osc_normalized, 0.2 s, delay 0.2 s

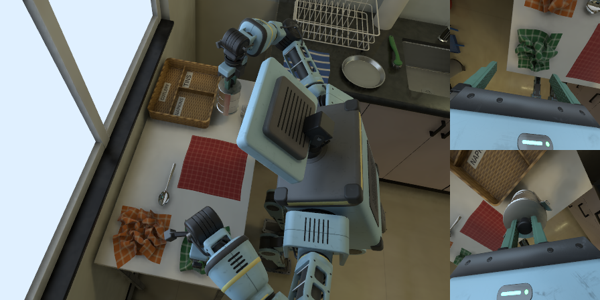R 437 -301 217, 0 -1 -100, -50 -86 1, 26. L 405 333 227, 0 0 -100, 0 -100 0, 110. Base. Camera 369 554 1183, 3 -50 -87, -98 -19 7

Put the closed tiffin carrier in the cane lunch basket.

[0.090, -0.088, 0.015, 0.000, 0.000, 0.000, 1.00, 0.000, 0.000, 0.000, 0.000, 0.000, 0.000, -1.00, 0.000, 0.000, 0.000]
